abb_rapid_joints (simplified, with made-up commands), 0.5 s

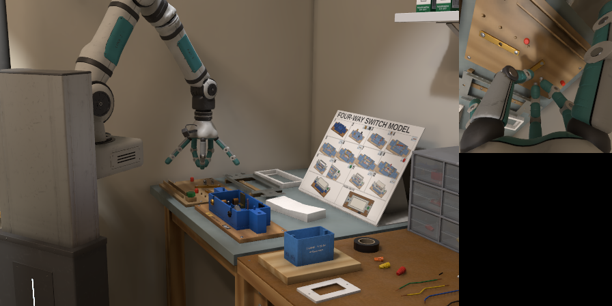R joints 10 25 118 2 38 -47, 508 -71 84, -3 3 -100, 82 57 -1, 19, tips 0 -18 147, 113 -36 129, 10 14 146, -10 14 146, -113 -37 129. Torso joints 777. Base. Camera -1103 -1154 521, 84 51 -20, 52 -86 -1
MoveAbsJ [10.0,25.4,117.8,2.2,38.5,-46.6], v10, fine, tool0;
g_MoveTo 18.7;
Set_thumb [0.0,-18.0,146.7];
Set_index [113.0,-36.5,129.0];
Set_middle [9.9,13.8,146.2];
Set_ring [-10.0,13.8,146.1];
Set_little [-112.8,-36.6,128.8];
Set_torso [777.4];
Set_base [0.0,0.0,0.0];

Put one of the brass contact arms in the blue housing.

MoveAbsJ [9.4,29.9,117.1,2.8,34.5,-49.3], v80, fine, tool0;
g_MoveTo 18.9;
Set_index [113.5,-37.1,128.5];
Set_middle [9.7,13.6,146.1];
Set_ring [-10.3,13.8,146.2];
Set_little [-112.4,-36.6,129.0];
Set_base [-0.1,-0.1,0.0];
